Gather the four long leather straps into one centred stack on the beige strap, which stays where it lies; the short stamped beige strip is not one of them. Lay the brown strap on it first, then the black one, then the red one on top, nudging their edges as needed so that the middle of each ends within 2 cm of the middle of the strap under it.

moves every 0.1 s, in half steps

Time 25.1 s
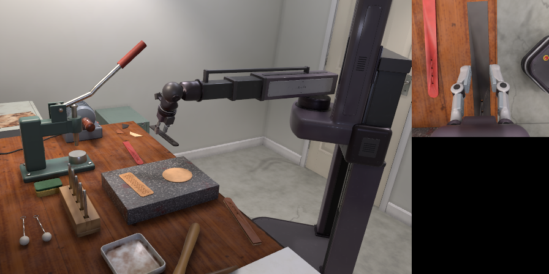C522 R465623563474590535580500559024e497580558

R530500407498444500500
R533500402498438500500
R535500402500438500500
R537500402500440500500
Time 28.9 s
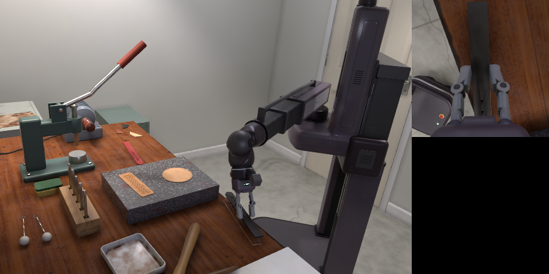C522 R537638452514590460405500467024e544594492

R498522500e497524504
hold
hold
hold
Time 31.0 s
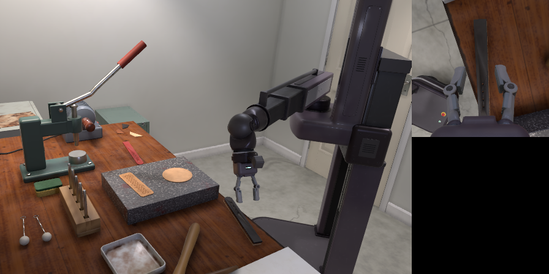C522 R537624452514590459405500467038e544580492

hold
hold
hold
R481500519500514500500
R460498540500532500500
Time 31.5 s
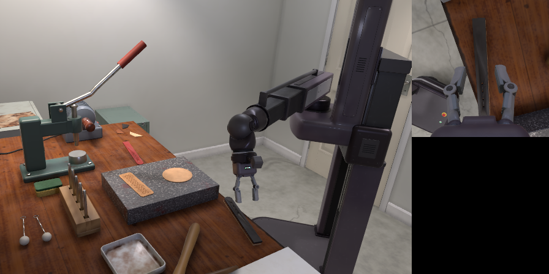C522 R536625453512590458404500471038e543581494

R440498560498548500500
R431498570496556499500
R428498576498560500500
R426498576498562502500
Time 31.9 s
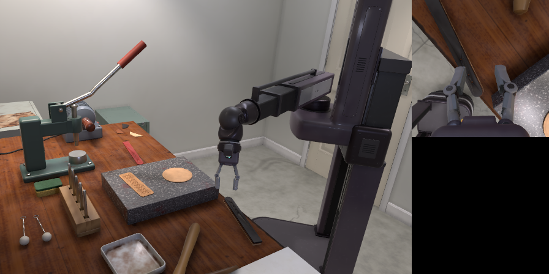C522 R521624468495589455401500511038e539581510

R426498576498562502500
R426498576498560502500
R426498576498560502500
R426498576500562502500
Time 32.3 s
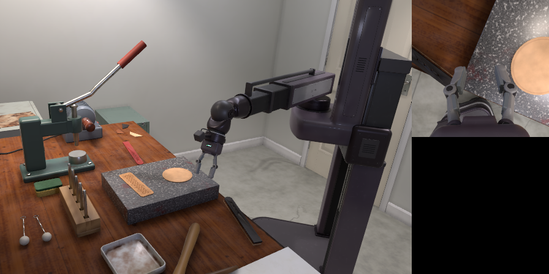C522 R505623485474588460416501555038e534581523

R426498578500562502500
R426498576500560502500
R426496578499560504500
R426496578499562504500
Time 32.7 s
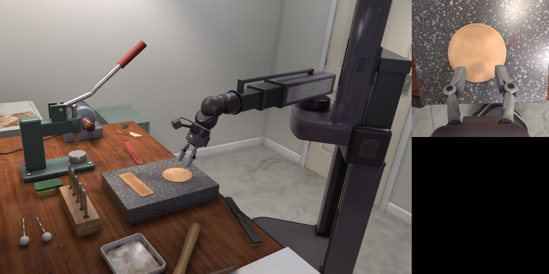C522 R489623503457587475450500587038e527581531

R428498578500562502500
R426498578502562502500
R426496576502562502500
R428496576502562502500
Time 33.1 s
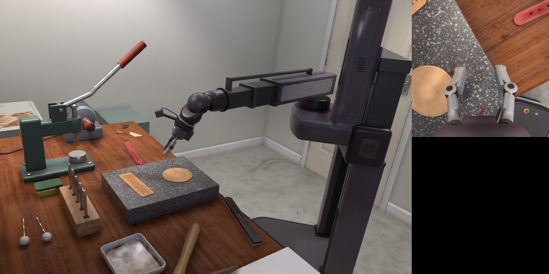C522 R473622520449586497495501600038e517580536

R428498578501562504500
R428498578503560505500
R428498578504560503500
R428496576502562502500
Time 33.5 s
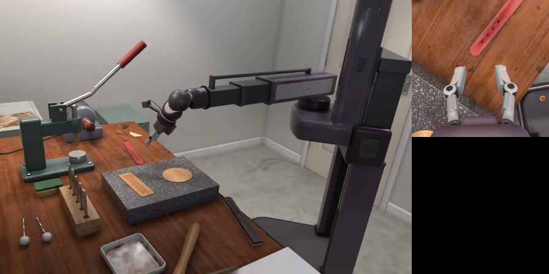C522 R457622537451585521540500592038e501581541

R428496576502562502500
R430496576504560501500
R437496571504556501500
R444496562502550500500
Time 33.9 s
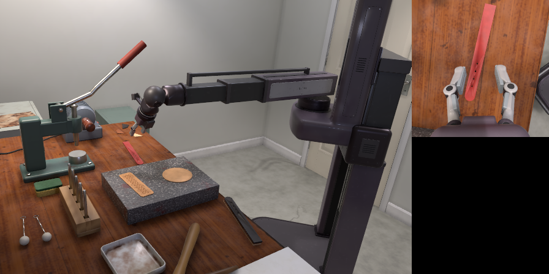C522 R442622554464584542576500565038e481581545

R456496548502538500500
R469498534502526500500
R483500516502514500500
hold
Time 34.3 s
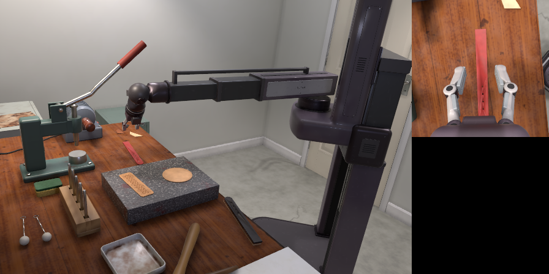C522 R435621562474583549588500547038e469581548

hold
hold
R500498500
hold
hold
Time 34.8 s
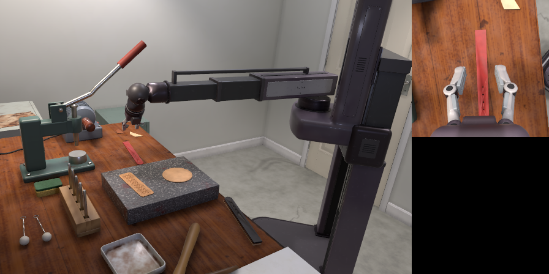C522 R435621562474583549588500547038e469580548

hold
R500504500
R500516500e500518500
R500534500e500532502
R500548500e500542502
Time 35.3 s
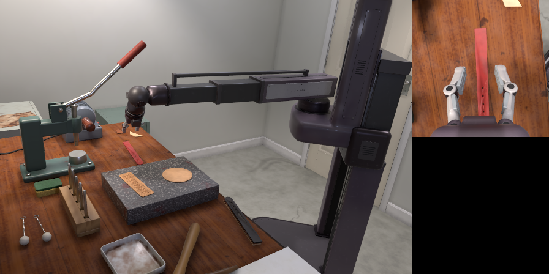C522 R435625562474583549588500547038e469584548

R500556500e499544504
R500554500e499544504
R500554500502500502500e500542502
R500548500e500542500
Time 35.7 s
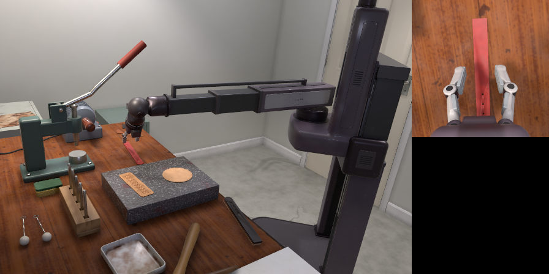C522 R435635562475584548588500547038e469594549

R500534500e503538496
hold
hold
hold
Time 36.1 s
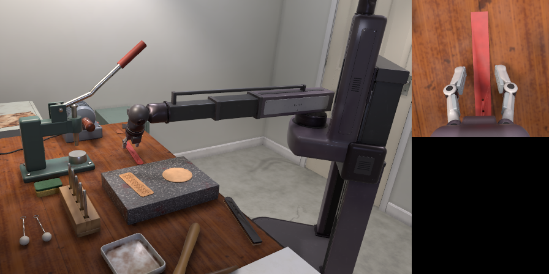C522 R435640562474583549588500547038e470599548

hold
hold
R500506502494500497500
R501512504487500494500
R501514504487500492500
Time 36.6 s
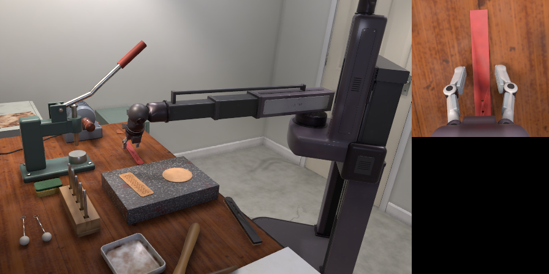C522 R435641562476586545588500547038e469599550

R500510500489500492500
R500508498493500495500
R500504500494500497500
hold
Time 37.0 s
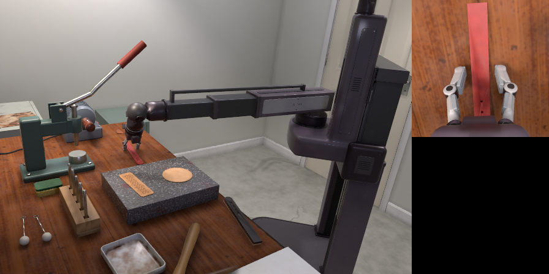C522 R435643562479589540588500547038e467599553

hold
R500500500500500500479
hold
hold
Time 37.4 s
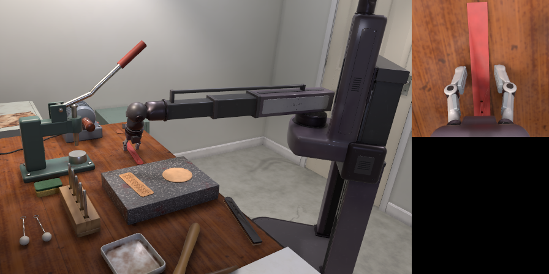C522 R435643562479590539588500547033e467599553

hold
hold
hold
hold
R500500500500500500490
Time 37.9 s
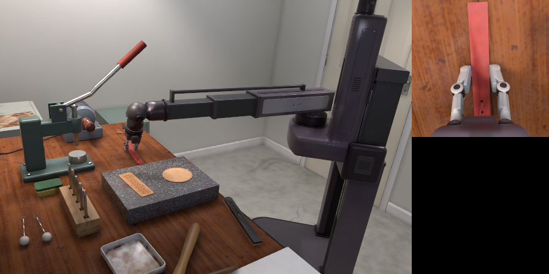C522 R435643562479590539588500547024e467599553

hold
hold
hold
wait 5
R500496502
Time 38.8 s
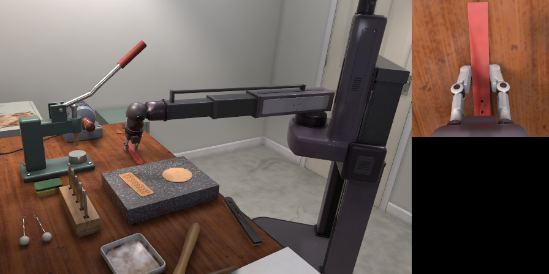C522 R435643562479590539588500547024e467599553

R500484502e500484500
R500466500e500468500
R500452500e502458498
R500444500e503456496
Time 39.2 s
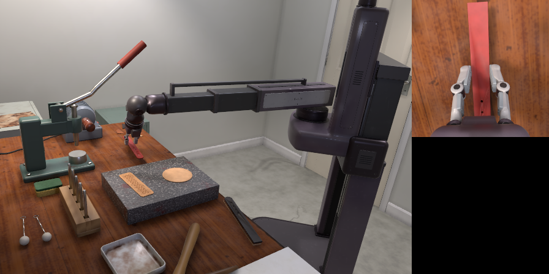C522 R435635563479589540588500547024e467593553

R500444500e503456494
R500446500e502458498
R500450500e500458500
R500462500e497458504
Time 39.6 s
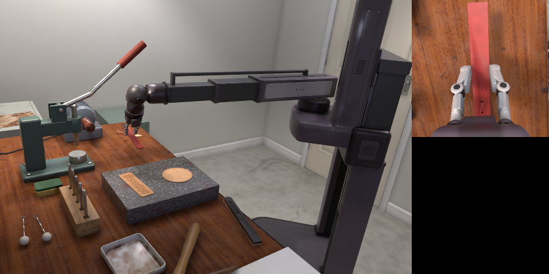C522 R435625562479589540588500547024e468583552

R500478500e499478504
hold
hold
R500502500
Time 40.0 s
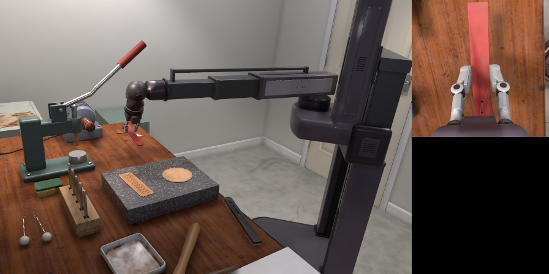C522 R435624562479590539588500547024e467580553

hold
R502500498
R515500482500486500500
R534500461500470500500
R553500441500456502500
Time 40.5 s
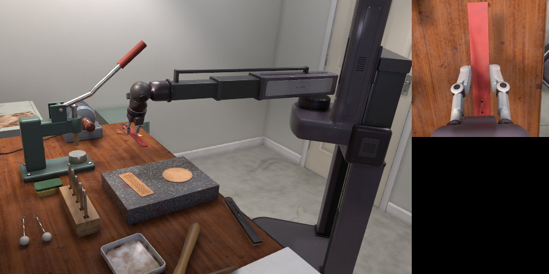C522 R439624558475590537583500556024e473580550

R563500429500444502500
R568500423500440500500
R569500421498440500500
R569500421498440500500
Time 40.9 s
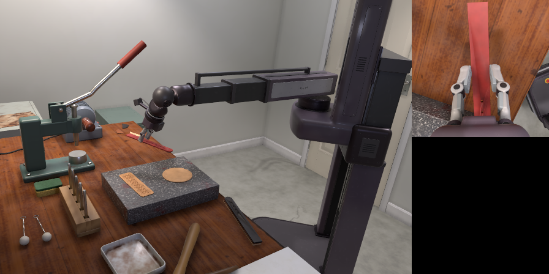C522 R453624541461589523551500586024e493580543

R571500422500440500500
R571500422500438500500
R570500424498438498500
R568500423498440498500
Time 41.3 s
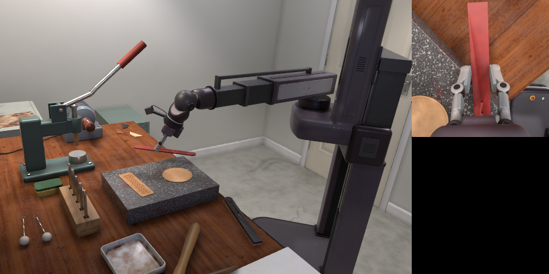C522 R469624524455589503506500600024e510580537

R569500421498440500500
R571500422500440500500
R572500424500440500500
R572500424498438500500
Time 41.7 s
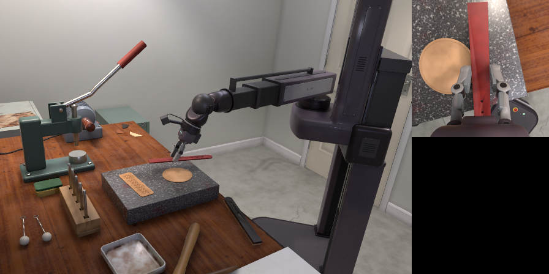C522 R485623507458589483461499592024e523580531

R572502422498438498500
R571502422500440498500
R570500424500440500500
R572498424498438500500
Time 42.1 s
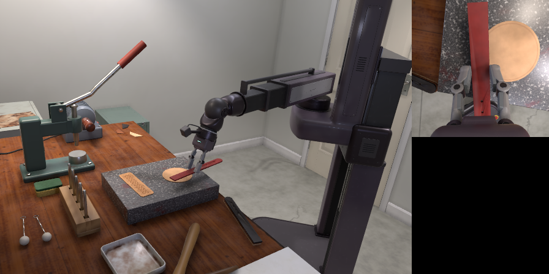C522 R501624489470590467424499565024e532580523

R572500424498438498500
R572500424500440498500
R574500424500440498500
R574500424500438498500
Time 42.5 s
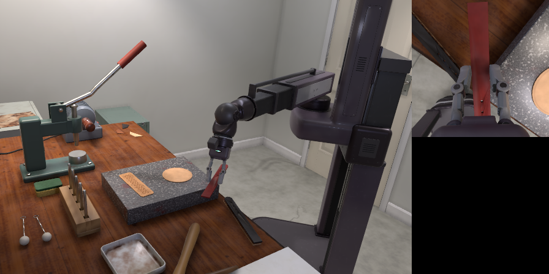C522 R517624473489590457403499523024e538580512

R572498426500438498500
R567498431500444500500
R560500438498450500500
R548500451498460498500
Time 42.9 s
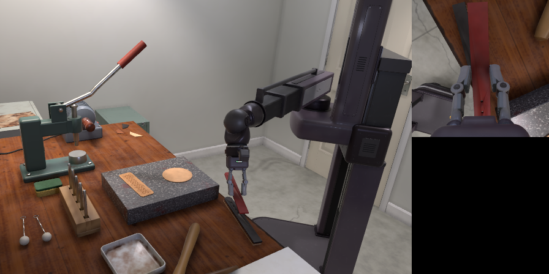C522 R532624457508590456402499480024e542580499

R533500467500472498500
R517498482500484500500
R505498495
hold
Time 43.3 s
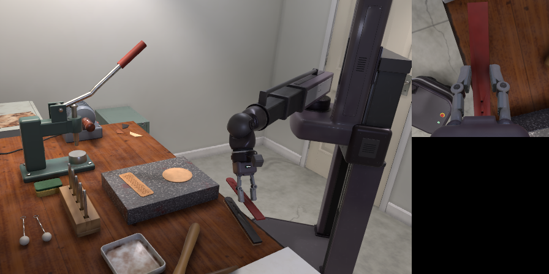C522 R537624452514589458406499467024e543580493

hold
R498502500
R498514500e498514498
R500532500e500530498
R500548500e500542498
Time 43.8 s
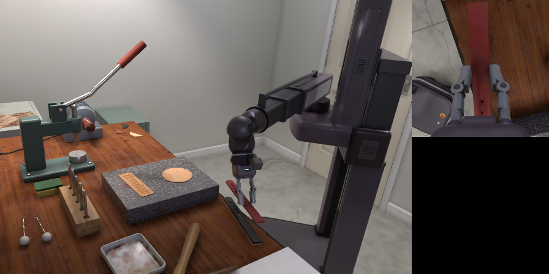C522 R537627452514590458406499467024e543583493

R500554500e501544496
R500554500e501544496
R500548502e498542500
R500536502e497538504
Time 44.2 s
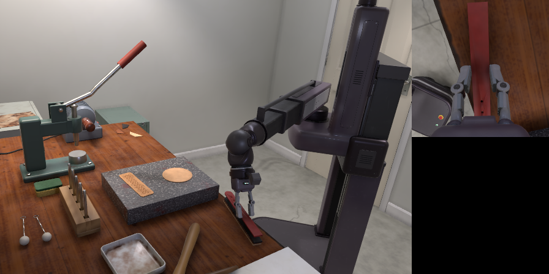C522 R537638453514590459406500467024e544594493

R498518500
hold
hold
hold
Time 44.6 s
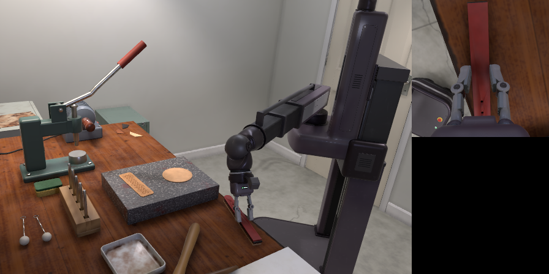C522 R537640452514589458406499467024e543596493

hold
R500500500500500500526
hold
hold
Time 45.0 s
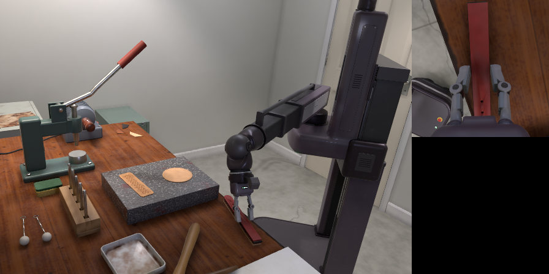C522 R537640452514590458406499467030e543596493

hold
hold
hold
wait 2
R500496500
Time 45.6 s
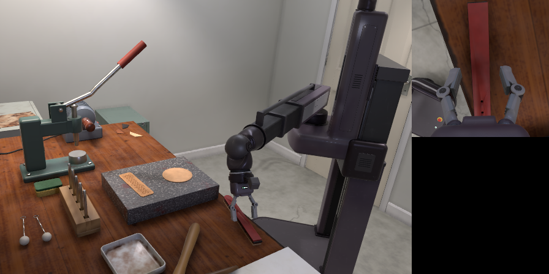C522 R537640452514590458406499467050e543596493

R500484500e500484500
R500468500e500468500
R500452502e500460502
R500444502e497456506
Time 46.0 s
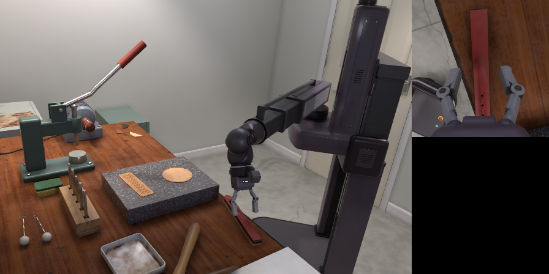C522 R537634452514589457406499467050e543590494

R500444500502500500500e497456504
R500446500e498458500
R500448500e500458500
R500452500e500458498
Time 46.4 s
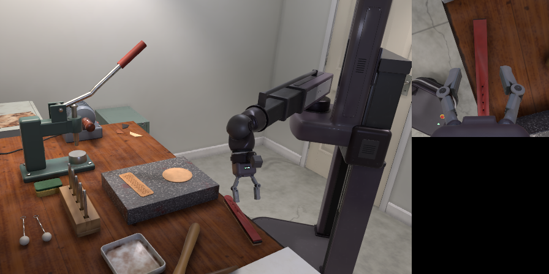C522 R537623453515589457406500467050e543580494

R500462500e501460494
R500480500e501478496
hold
hold
